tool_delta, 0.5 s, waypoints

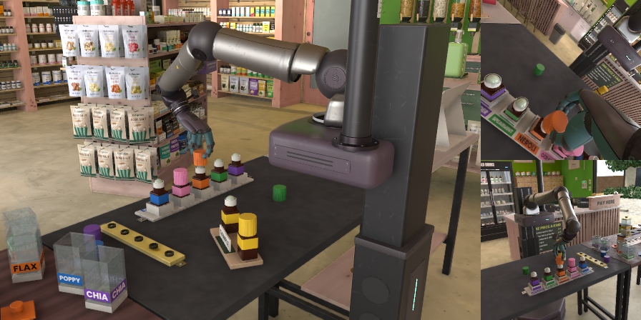R -128 430 1427, 0 100 0, 82 0 -57, 36, tips 15 20 124, 24 71 125, 6 71 125, -10 42 58, -22 41 53. Base. Camera 582, 0 30 95, 100 0 0

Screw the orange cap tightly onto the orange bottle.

R498500529500500500485t501507499i499496499m500497499r500501499l500500500 B500500500
